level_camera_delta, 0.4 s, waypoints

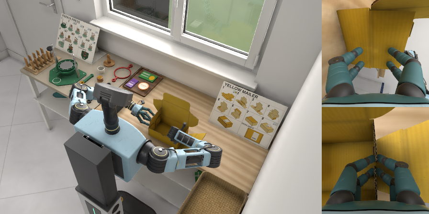R 179 1454 1109, 31 83 47, 84 0 -55, 0, tips 18 -5 130, 19 9 130, -19 6 131, -19 -7 131. L -28 1396 1214, 82 31 -49, 26 -95 -16, 54, tips 18 35 131, 19 -35 131, -19 -35 131, -19 35 131. Base. Camera 1492, 2 72 69, 100 -3 0

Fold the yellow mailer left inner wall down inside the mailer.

R500503500500500500500t500510496i500481491m500481490r500517491 L515506490522497532500t500500500i500500500m500500500r500500500 B500500500
